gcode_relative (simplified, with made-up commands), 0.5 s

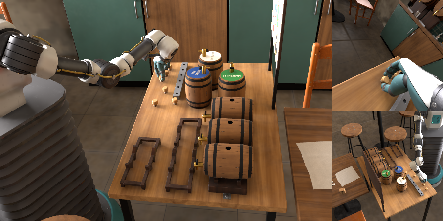R 636 -151 29, 0 0 -100, 50 87 0, 20, tips 15 28 125, 23 63 125, 6 62 126, -10 40 66, -21 39 59. Base. Camera -405 -1150 918, 58 55 -60, 63 -77 -10

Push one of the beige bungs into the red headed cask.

G91 G1 X0.0 Y0.0 Z0.0 A0.0 B0.0 C0.0 S2.2
M100 (thumb) 0.9 14.7 -3.7
M100 (index) 0.1 -1.4 -0.8
M100 (middle) 0.0 -6.7 -2.4
M100 (ring) 0.1 -0.1 -4.8
M100 (little) 1.1 0.5 -3.7
